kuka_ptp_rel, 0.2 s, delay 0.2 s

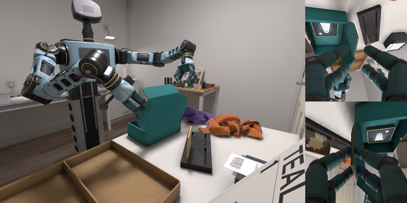R joints 50 25 -28 76 72 -84 -137, 610 -122 166, 22 63 -75, -94 33 -1, 0, tips 19 -11 130, 19 3 129, -19 7 130, -19 -7 130. L joints 81 40 -68 69 101 -73 -153, 634 169 234, 25 -54 -80, 97 11 23, 23, tips 19 20 131, 19 -20 131, -19 -20 131, -19 19 131. Torso joints 692. Base. Camera 978 -492 331, -62 74 -25, 77 64 -1

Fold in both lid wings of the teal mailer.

R: PTP_REL {A1 -0.07, A2 0.05, A3 0.00, A4 0.26, A5 -0.03, A6 -0.02, A7 0.15}
L: PTP_REL {A1 -1.66, A2 -2.52, A3 0.10, A4 -2.10, A5 -0.34, A6 1.18, A7 -0.84}
L: GRIP(22.4)
L: SET_index({index_x 0.0, index_y -1.0, index_z 0.0})
L: SET_ring({ring_x 0.0, ring_y -0.6, ring_z 0.1})
